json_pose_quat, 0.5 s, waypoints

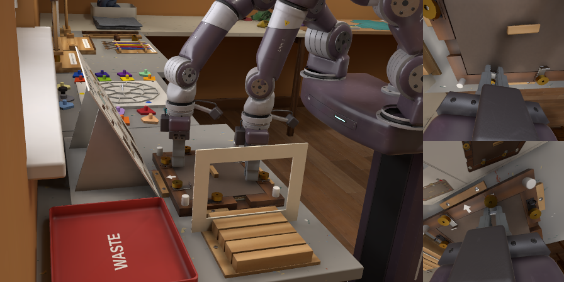R 520 -42 41, -1 0 -100, -25 -97 0, 15. L 366 63 41, 0 0 -100, -25 -97 0, 15. Base. Camera 804 1054 549, -30 -88 -37, -95 29 6
{"right": {"position": [0.520, -0.042, 0.041], "rotation": [0.001, 0.992, -0.125, -0.003], "gripper": 0.015}, "left": {"position": [0.366, 0.063, 0.041], "rotation": [0.001, -0.992, 0.124, 0.002], "gripper": 0.015}, "base": [0.000, 0.000, 0.000]}

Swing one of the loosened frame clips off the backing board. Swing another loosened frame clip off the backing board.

{"right": {"position": [0.525, -0.031, 0.041], "rotation": [0.000, 0.951, -0.310, -0.004], "gripper": 0.000}, "left": {"position": [0.362, 0.053, 0.041], "rotation": [0.003, -0.951, 0.310, 0.003], "gripper": 0.000}}
